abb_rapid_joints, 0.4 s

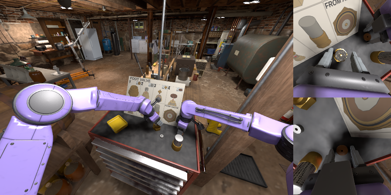R joints 108 41 63 93 -51 -89 17, 540 -200 16, 0 0 -100, 83 -55 0, 52. L joints 129 6 41 89 138 31 -19, 576 -47 77, 29 -43 -85, -83 -56 0, 56. Torso joints 793. Base. Camera 138 4 566, 82 4 -58, 5 -100 0
T_ROB_R: MoveAbsJ [108.1,41.2,62.5,93.2,-50.7,-88.6,16.6], vmax, fine, tool0;
T_ROB_R: g_MoveTo 51.9;
T_ROB_L: MoveAbsJ [129.0,6.1,41.0,88.7,137.9,31.0,-19.5], vmax, fine, tool0;
T_ROB_L: g_MoveTo 56.3;
Set_torso [792.7];
Set_base [0.0,0.0,0.0];

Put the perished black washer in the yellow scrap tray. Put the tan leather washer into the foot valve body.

T_ROB_R: MoveAbsJ [107.9,41.1,62.4,93.3,-51.0,-88.2,16.6], vmax, fine, tool0;
T_ROB_L: MoveAbsJ [128.8,5.0,40.1,88.1,140.1,30.1,-20.6], vmax, fine, tool0;
Set_base [0.1,0.0,0.0];
